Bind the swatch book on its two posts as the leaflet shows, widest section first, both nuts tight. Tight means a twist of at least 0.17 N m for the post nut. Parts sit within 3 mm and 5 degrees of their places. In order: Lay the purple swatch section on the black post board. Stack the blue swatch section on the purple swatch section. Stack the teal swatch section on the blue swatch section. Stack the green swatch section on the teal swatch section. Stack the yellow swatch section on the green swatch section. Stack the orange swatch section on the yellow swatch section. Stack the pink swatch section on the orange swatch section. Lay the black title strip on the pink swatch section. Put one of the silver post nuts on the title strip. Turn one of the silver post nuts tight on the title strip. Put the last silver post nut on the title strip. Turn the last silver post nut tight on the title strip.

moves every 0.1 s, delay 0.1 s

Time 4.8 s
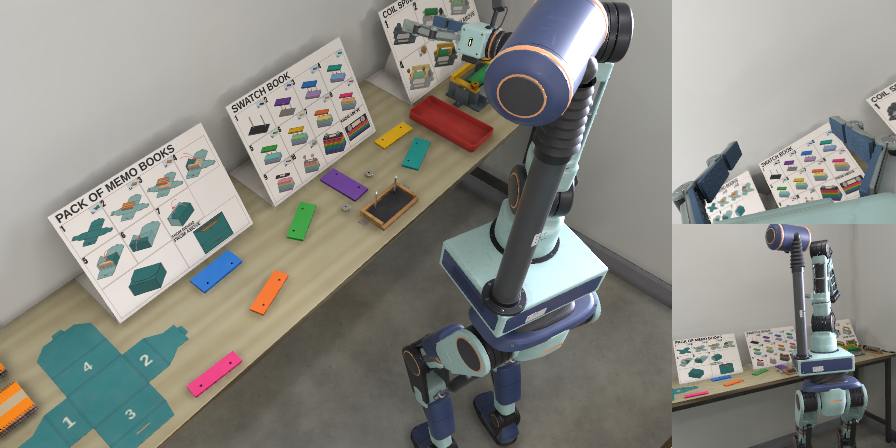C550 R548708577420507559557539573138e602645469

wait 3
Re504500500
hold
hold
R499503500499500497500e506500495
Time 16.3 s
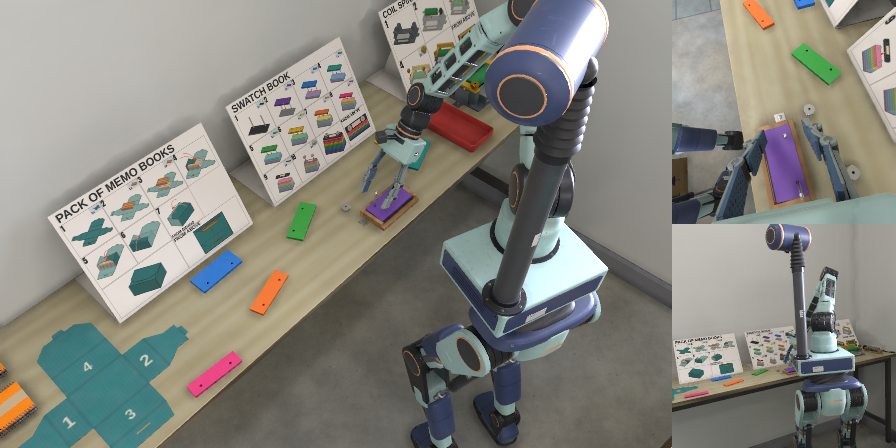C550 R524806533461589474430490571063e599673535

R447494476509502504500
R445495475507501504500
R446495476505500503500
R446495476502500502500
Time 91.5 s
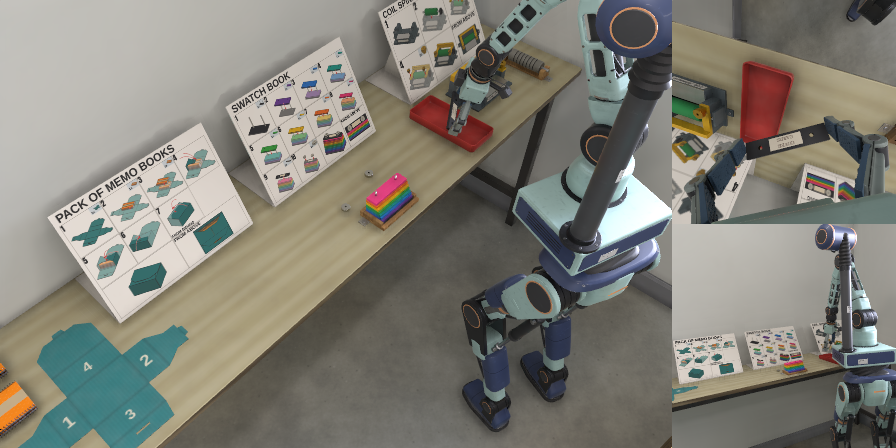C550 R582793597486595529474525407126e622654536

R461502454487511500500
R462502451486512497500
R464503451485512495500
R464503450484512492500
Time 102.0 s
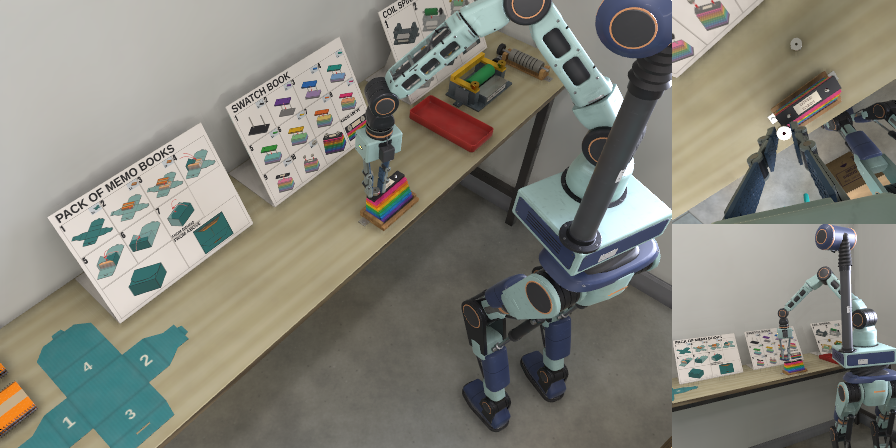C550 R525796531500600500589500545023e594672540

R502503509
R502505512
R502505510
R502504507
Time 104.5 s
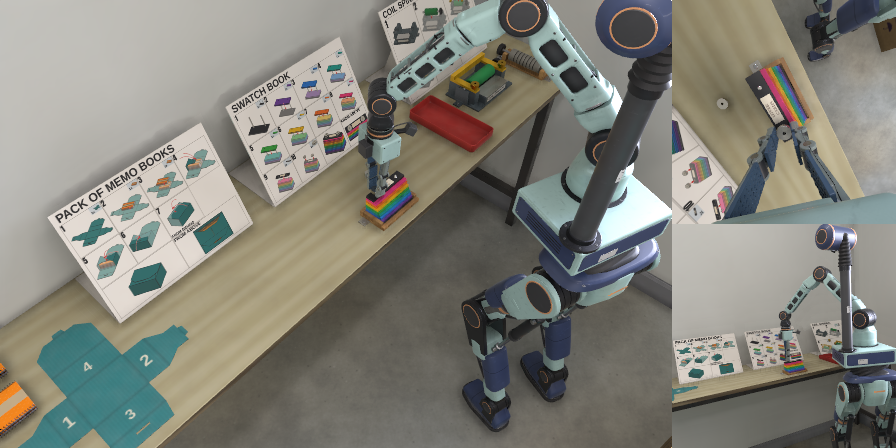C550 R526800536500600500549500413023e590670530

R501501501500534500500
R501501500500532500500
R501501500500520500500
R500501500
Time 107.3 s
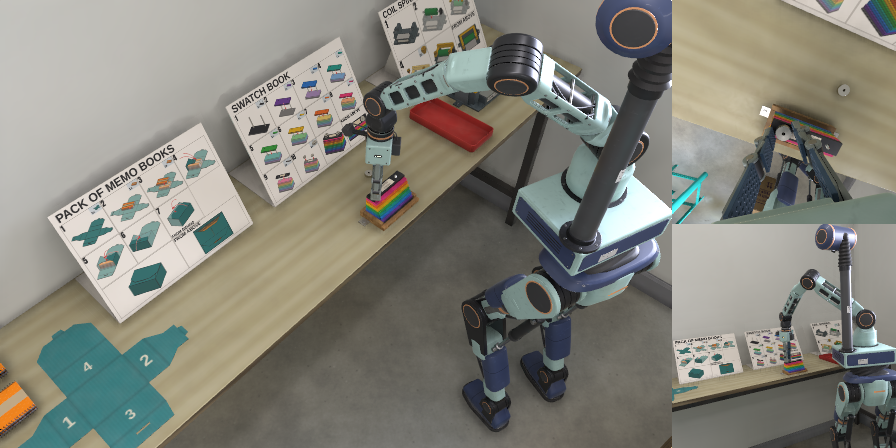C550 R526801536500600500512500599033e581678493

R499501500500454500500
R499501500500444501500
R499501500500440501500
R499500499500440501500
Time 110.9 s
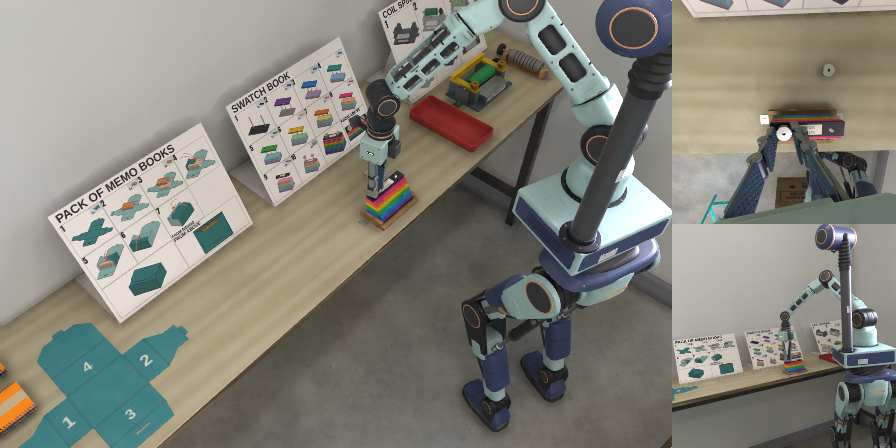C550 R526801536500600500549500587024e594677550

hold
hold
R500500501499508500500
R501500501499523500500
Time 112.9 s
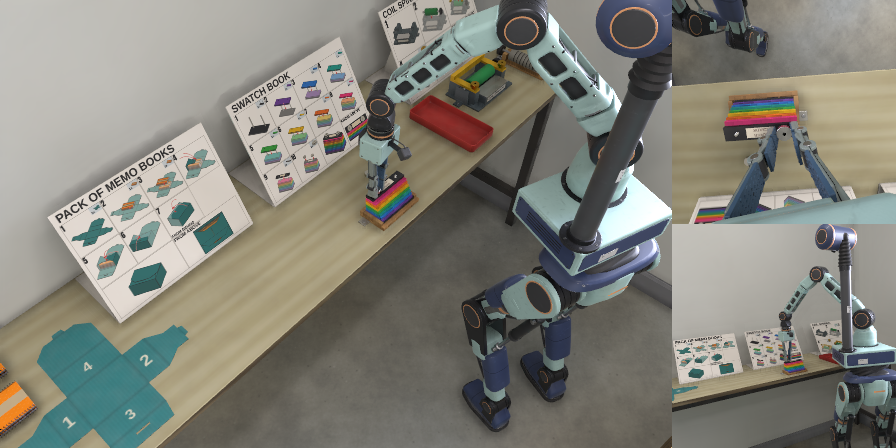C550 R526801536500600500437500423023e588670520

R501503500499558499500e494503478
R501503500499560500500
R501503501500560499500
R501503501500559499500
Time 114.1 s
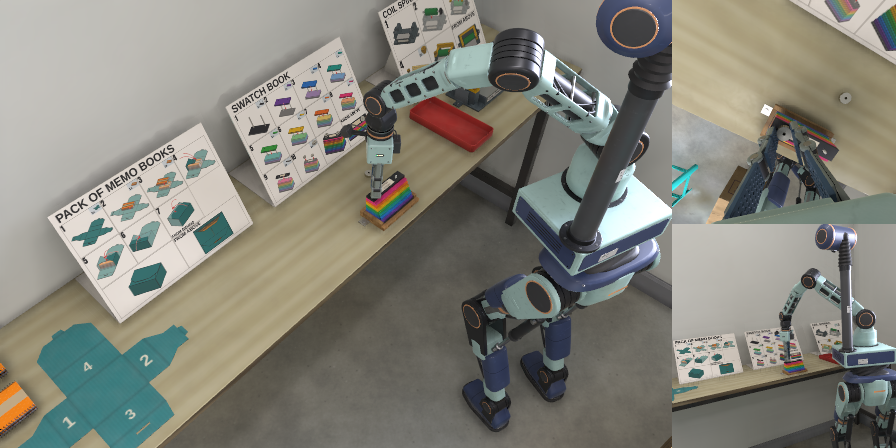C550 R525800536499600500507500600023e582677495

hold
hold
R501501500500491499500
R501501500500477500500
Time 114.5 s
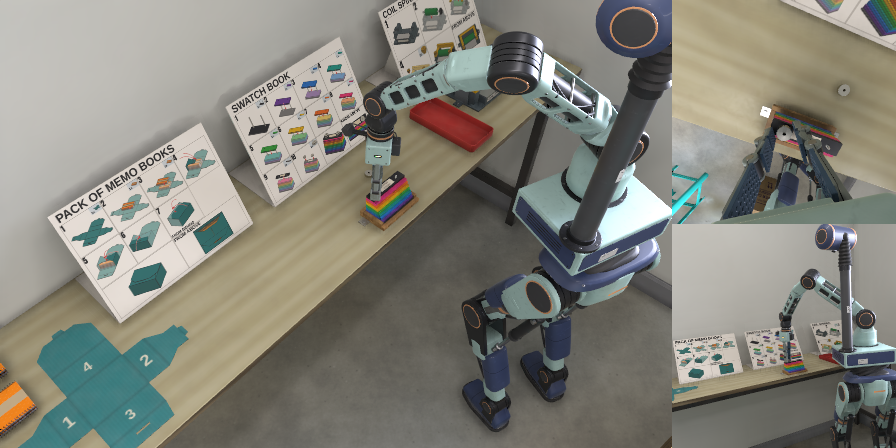C550 R525801536500600500511500599033e582677494

R500501501500462500500
R500500500500449501500
R499500500500442501500
R500500500500440501500e504494517
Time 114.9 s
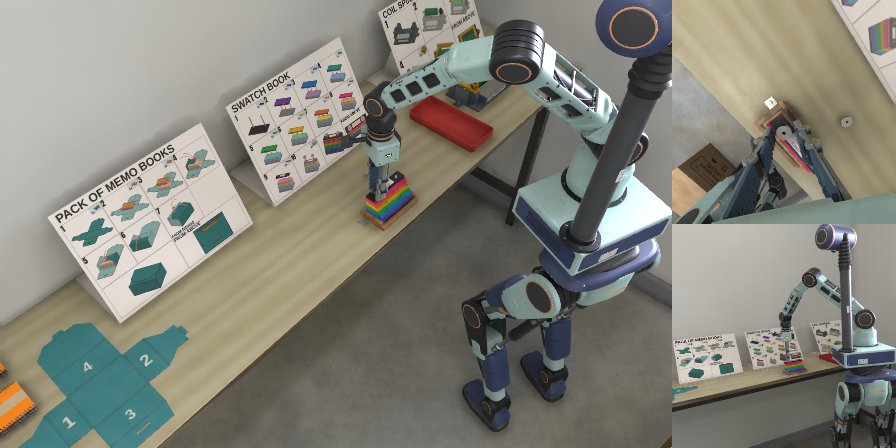C550 R526801536500600500451500587034e583675499

R499500500500441500500
R500499499500442500500
R499499500500442501500
R500499501500441501500
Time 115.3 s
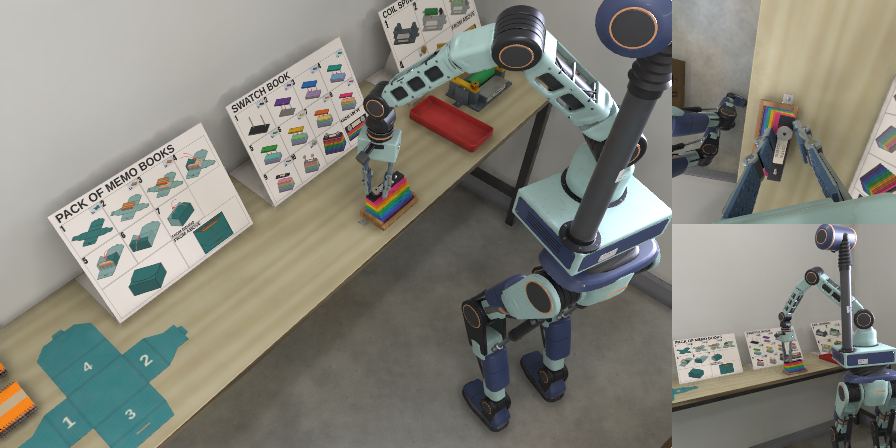C550 R526801536500600500402500518034e585673507

R500500500500440501500
R500499500500440501500
R500499500501441500500
R500500500501442500500
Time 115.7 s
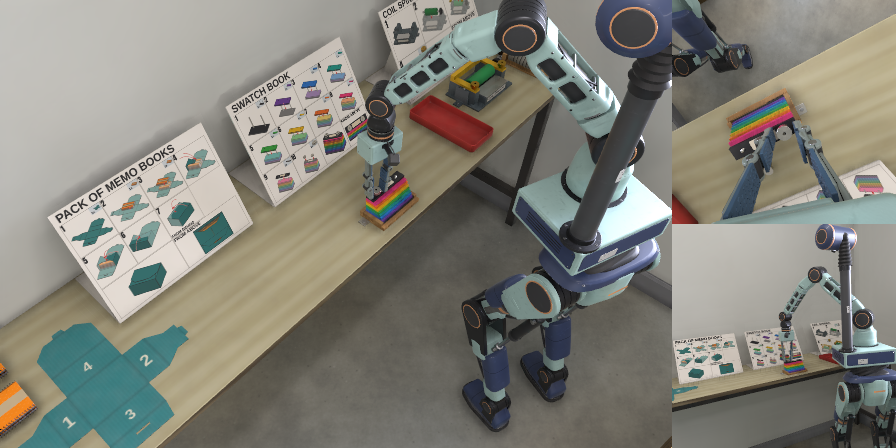C550 R526801536500600500425500434034e587671516

R500500500500441500500
R500499500500441500500
R500499500500441501500
R500500500500441501500
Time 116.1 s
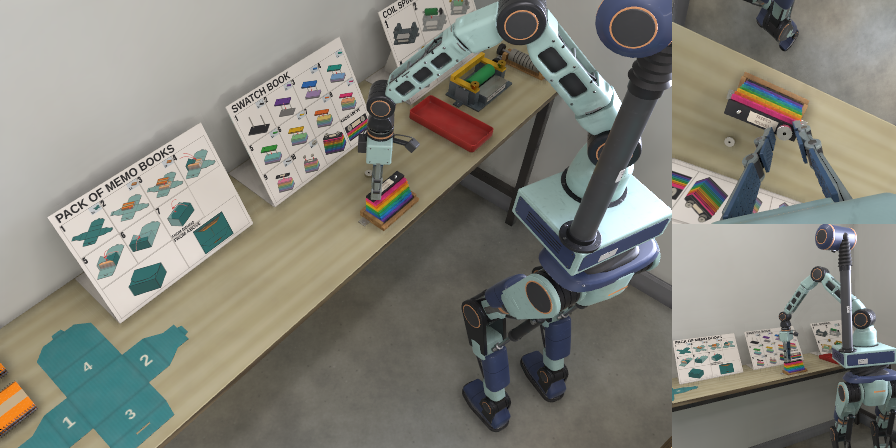C550 R526801536500600500505500400034e589670524

R500500501501442500500
R500500500501442500500
R500500500500441500500
R500500500500440500500e504504517
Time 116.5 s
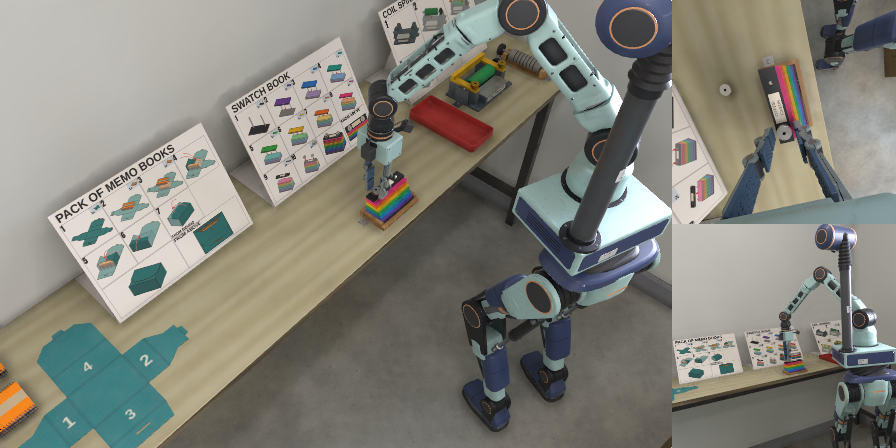C550 R526801536500600500586500449034e591672535

R499500500500440501500
R500500499501441501500
R500500501501442500500
R500500500501441500500
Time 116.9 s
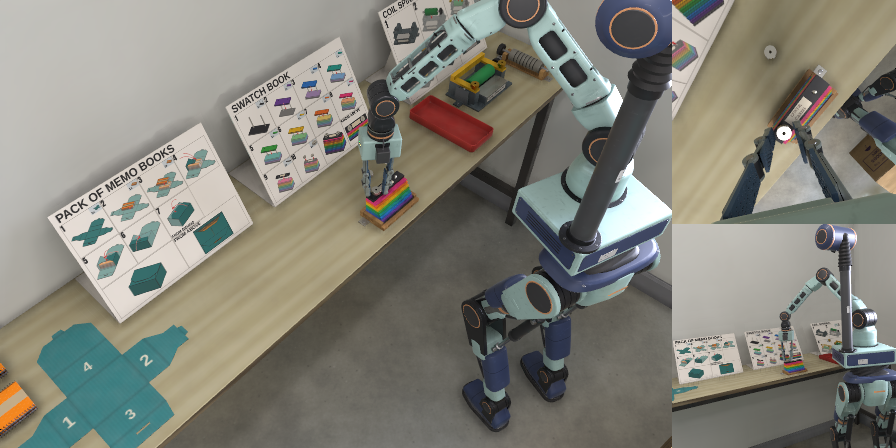C550 R526801536500600500597500525034e592673540

R500500500500446500500
R500499500500454500500
R500499501500470500500
R500500500500486500500
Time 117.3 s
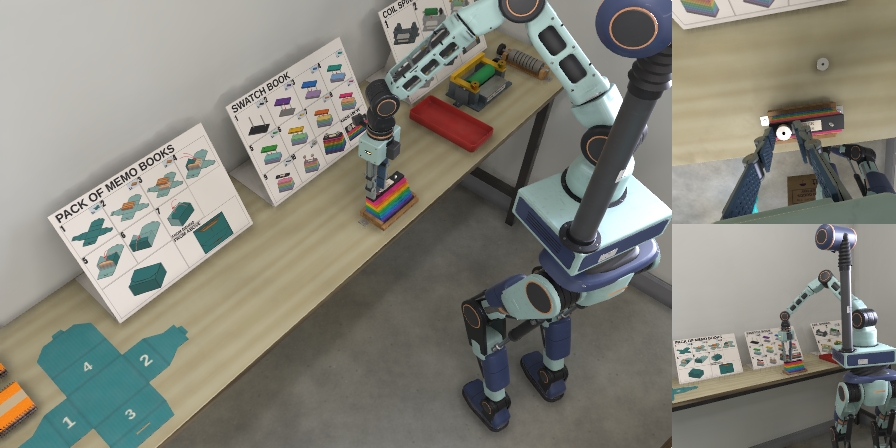C550 R526801536500600500551500586034e594677549

hold
hold
R500500501500501500478
hold
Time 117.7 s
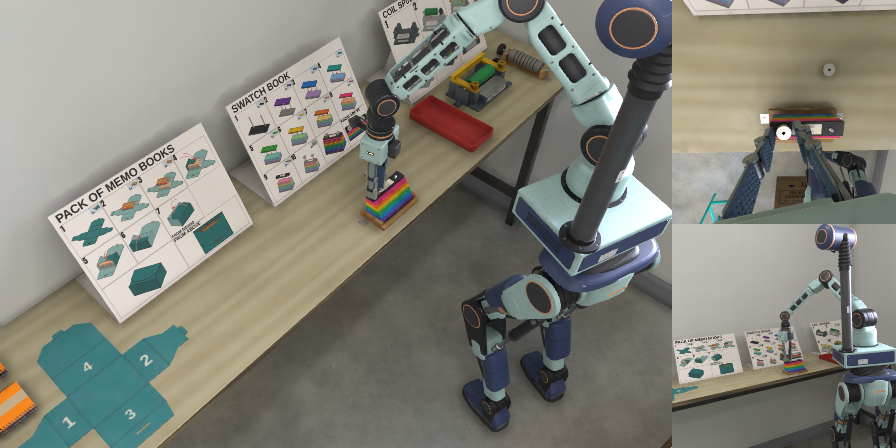C550 R526801536500600500549500587034e594677549

R500500500
hold
hold
hold
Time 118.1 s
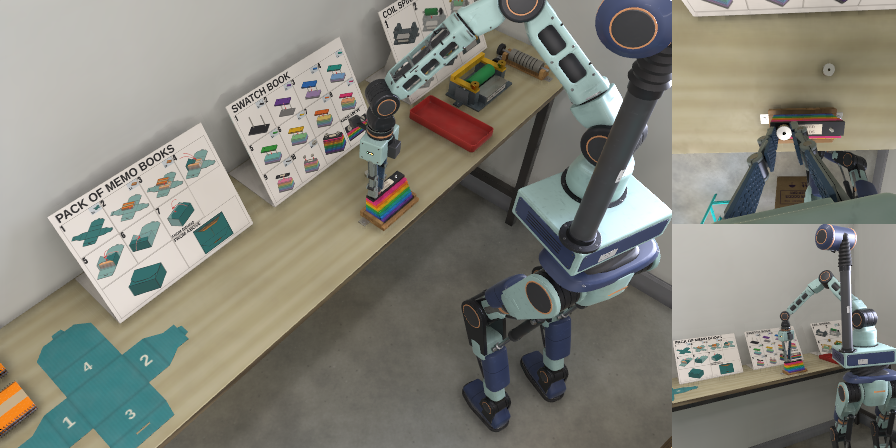C550 R526801536500600500549500587024e594677549

R500500500500502500500
R500500500500515500500
R500501500500531500500
R500501500499545500500
R500501499499555500500
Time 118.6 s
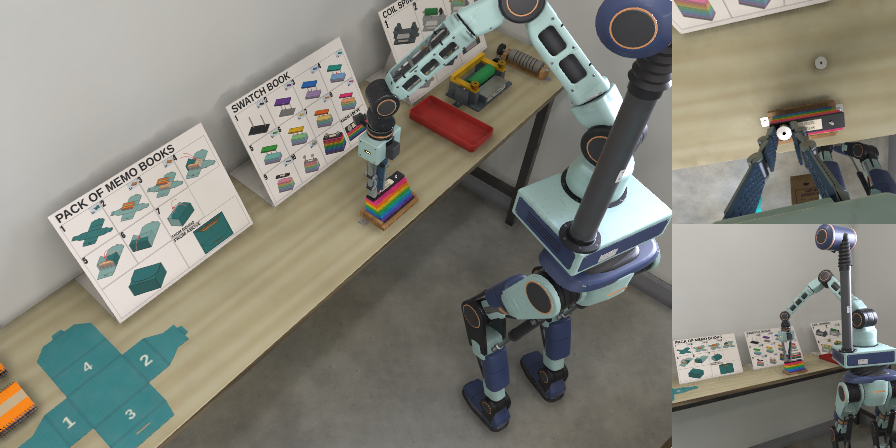C550 R526801536500600500568500574024e594676547

R500501499500558500500
R500501499500558499500
R500501499499559499500
R500501499499560499500
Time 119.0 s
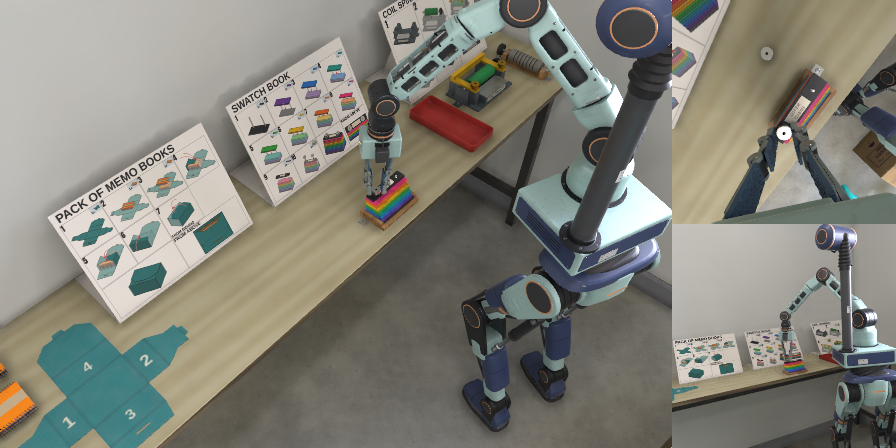C550 R526801536500600500600500498023e592673539

R500501499500559499500
R500502499500558499500e494496477
R499502499499559500500
R499502499499559500500
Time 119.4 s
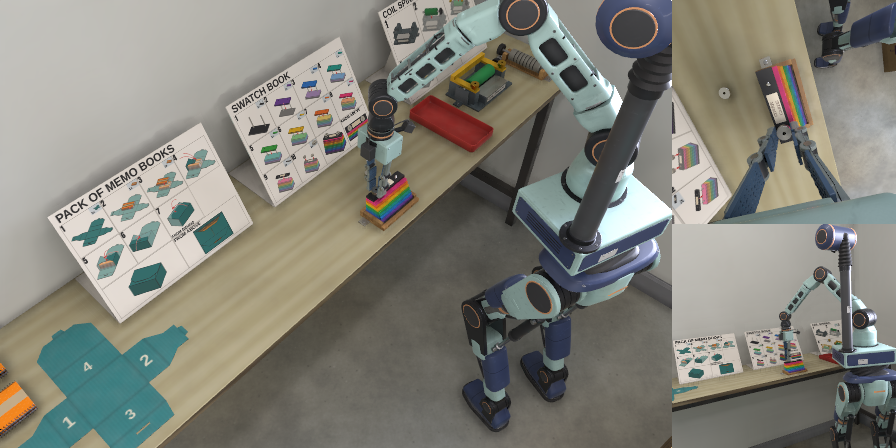C550 R526801536500600500561500421023e590671531

R500502499499558499500
R500502499499558499500
R500502499500560499500
R500502500500559499500
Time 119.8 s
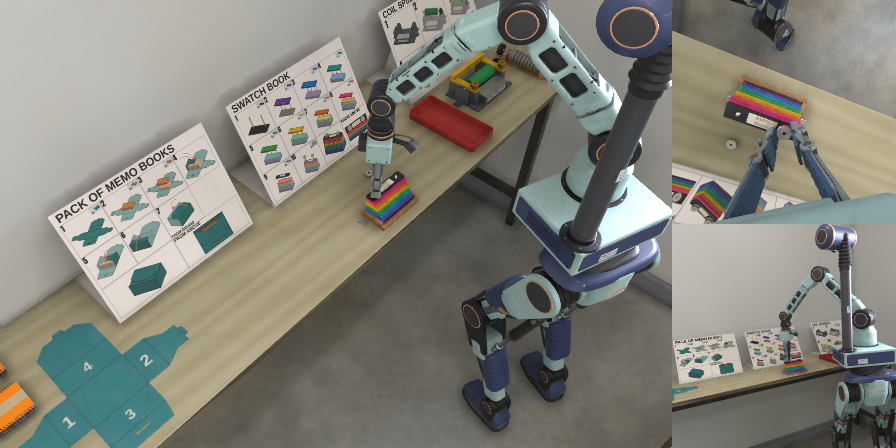C550 R526801536500600500476500403023e589670522

R500502500499559499500
R500503500499559499500
R500503500500560499500
R501503500500559499500e494505477
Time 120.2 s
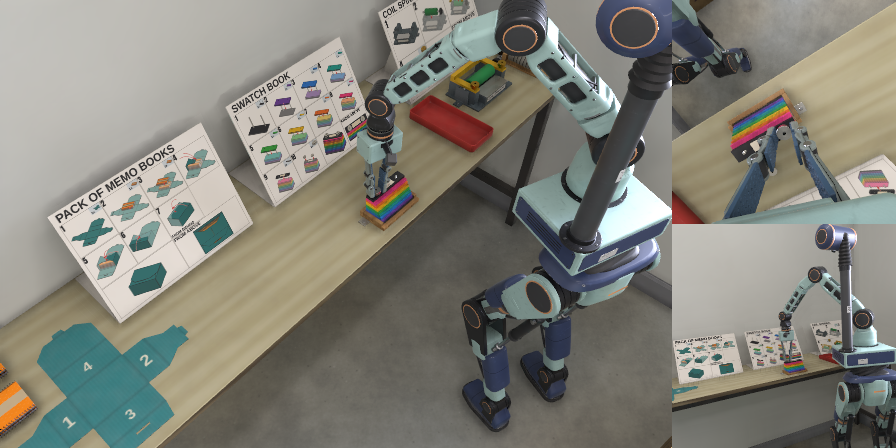C550 R526800536500600500409500457023e587671515

R501503500500559499500
R501503500500559499500
R501504500500560499500
R502504500500560499500
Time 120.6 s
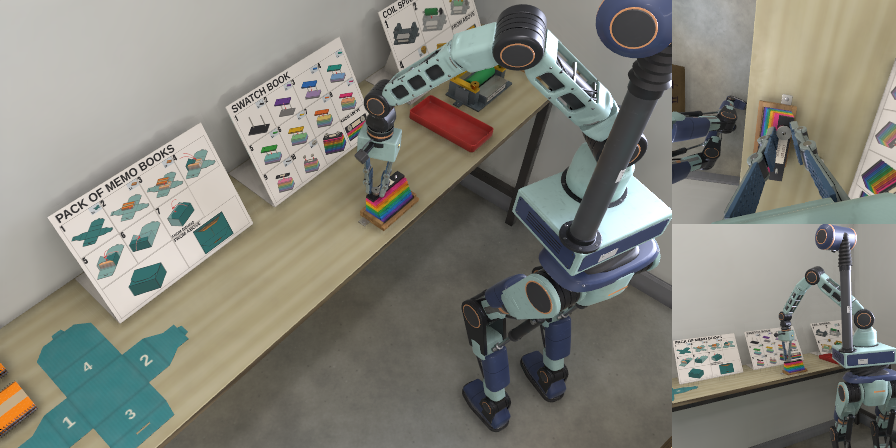C550 R525800536499600500416500554023e584673503

R502504500500558498500
R502504500499557498500
R502504499500549499500
R502504499500538499510
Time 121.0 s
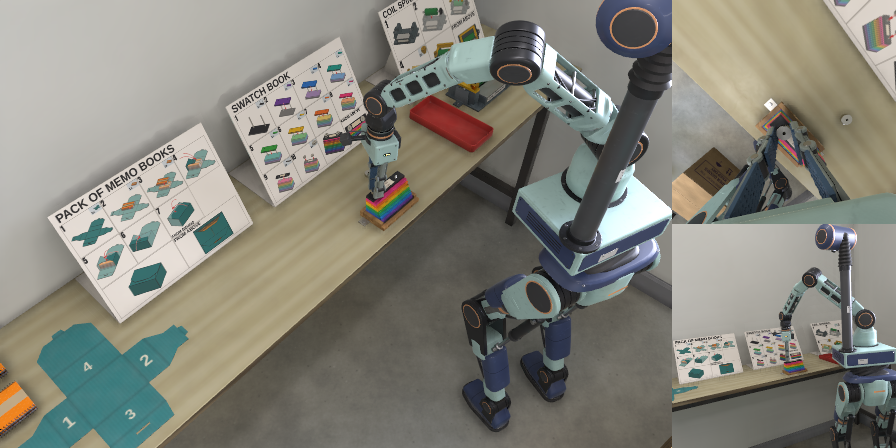C550 R525800536499600500485500599023e583676496

R502504499500523498500
hold
hold
R501501501500497500500
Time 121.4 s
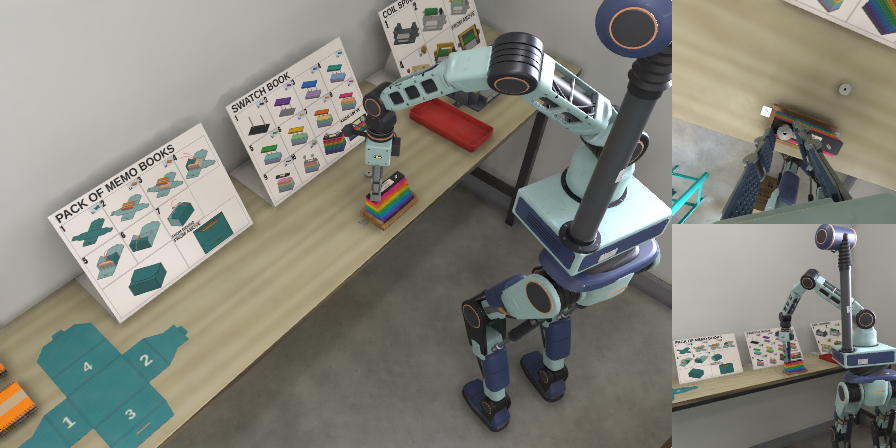C550 R525801536500600500513500599033e582678494

R501501501500484500500
R500501500500469500500
R499501500500455501500e503494513
R499500500500446501500
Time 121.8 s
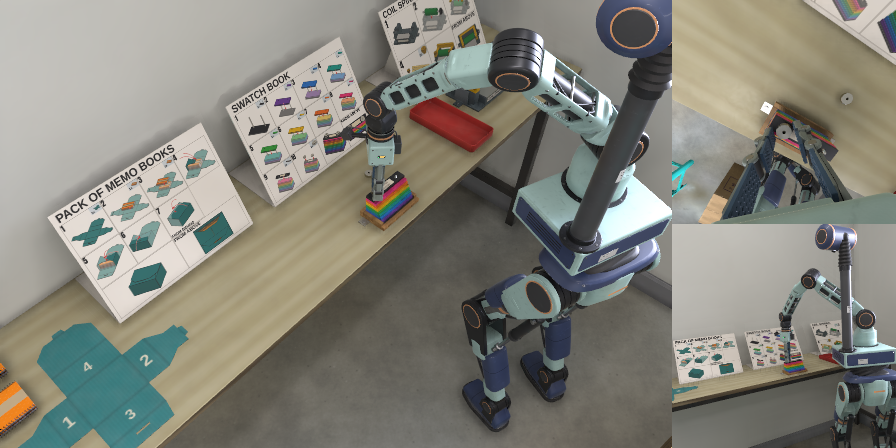C550 R526801536501600500490500599034e582676496

R500500500500442501500
R499500500500441501500
R500499500500441500500
R499499500500440500500
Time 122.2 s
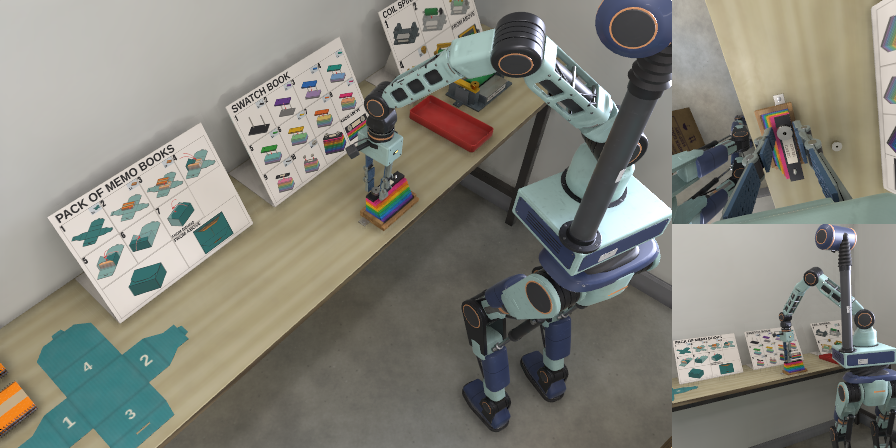C550 R526801536500600500419500558034e584673504

R499499500500441501500
R500500500500440501500
R500499500500441501500
R500499500500441500500
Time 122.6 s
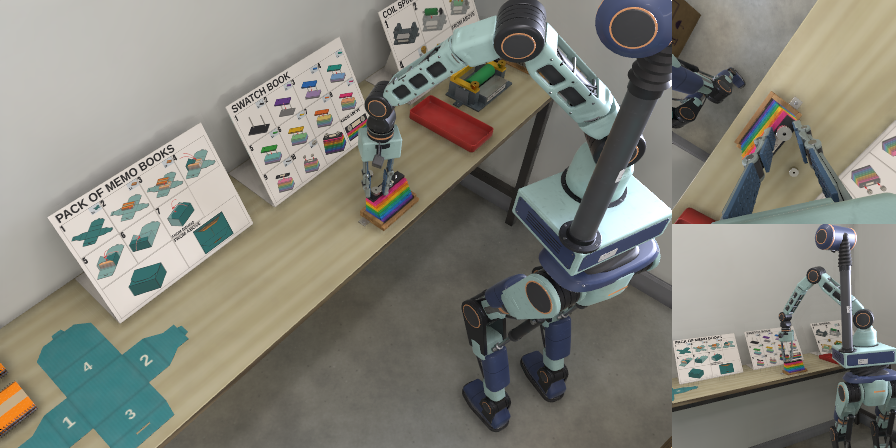C550 R526801536500600500404500473034e586671513

R500500500501440500500
R500500500501440501500
R500500500500442500500
R500500501500442500500e503501516
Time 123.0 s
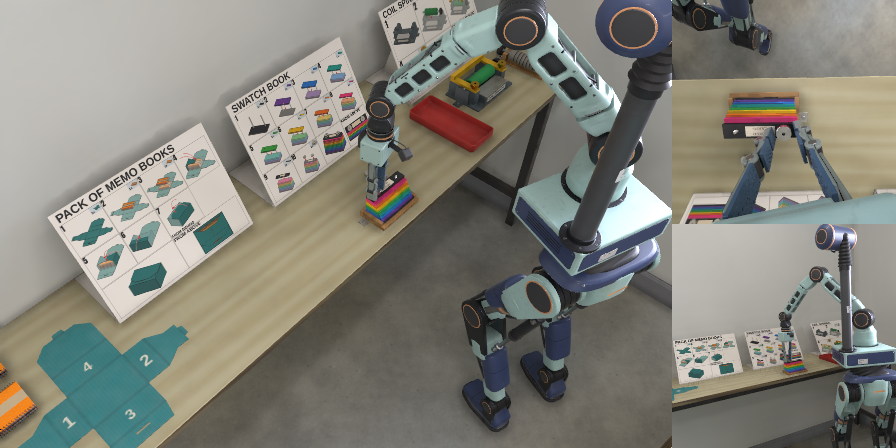C550 R526801536500600500462500408034e588670521

R500500501500440500500
R500500500500441501500
R500500500501441501500
R500500500501441500500
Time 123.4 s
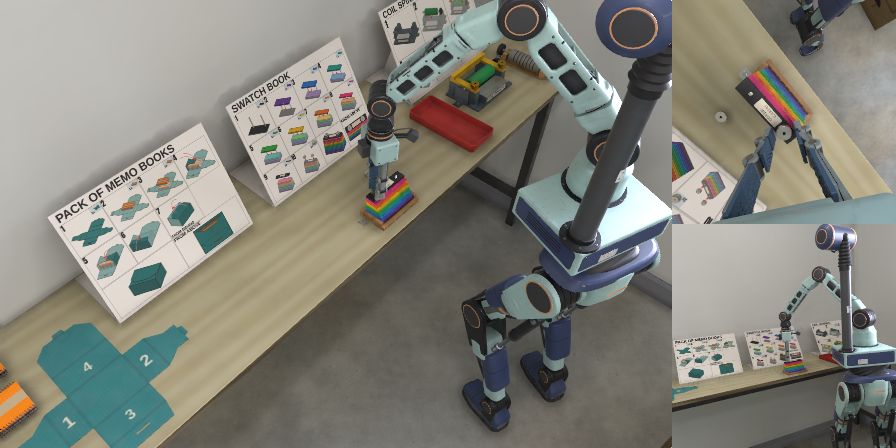C550 R526801536500600500547500411034e590671529

R500499500501440500500
R499499501500441500500
R500500500500440500500
R500500500500442501500
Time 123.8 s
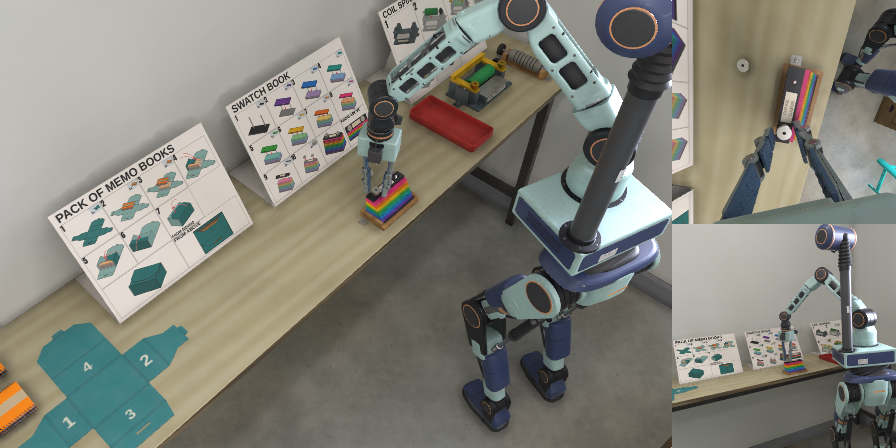C550 R526801536500600500598500482034e592672537

R500500500500441501500
R500500501501442500500
R500500500501451500500
R500500500500462500500
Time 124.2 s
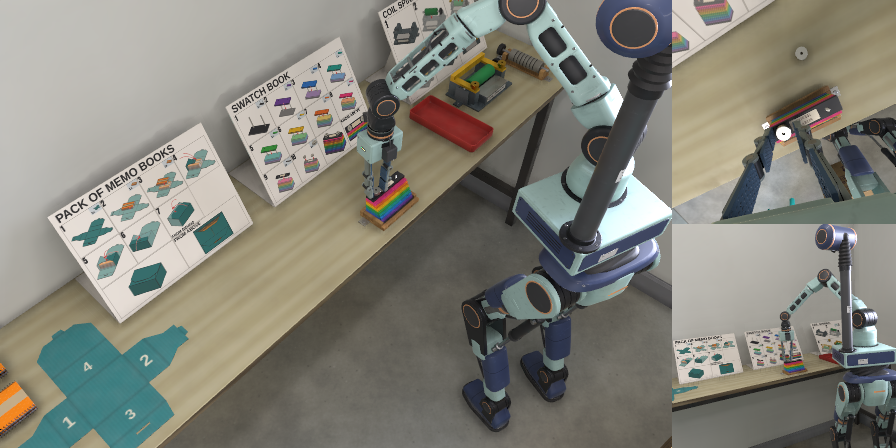C550 R526801536500600500577500564034e593675546

R500500500500479500500
hold
hold
hold
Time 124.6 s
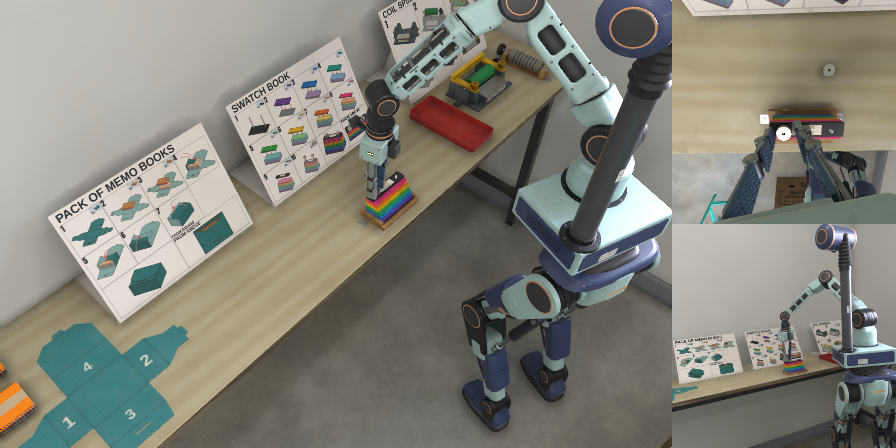C550 R526801536500600500549500587034e594677550

R500500500500500500478
hold
hold
hold
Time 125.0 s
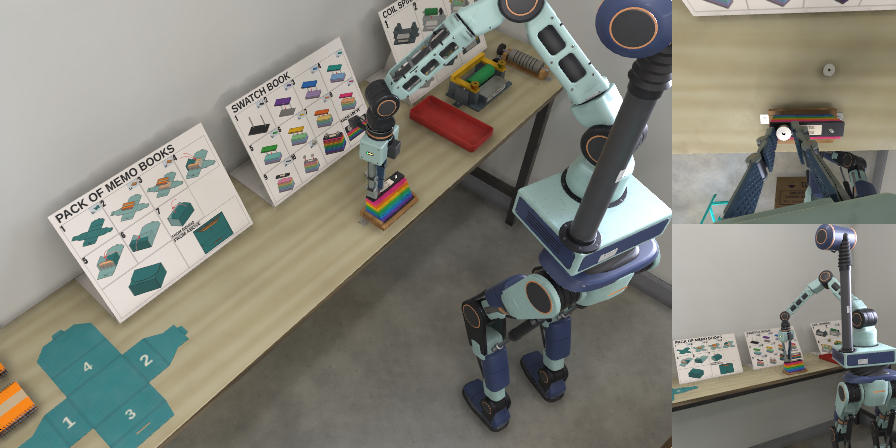C550 R526801536500600500549500587024e594677550

R501500500500503500500
R501500500499516500500
R500501500499531500500
R500501500500545500500
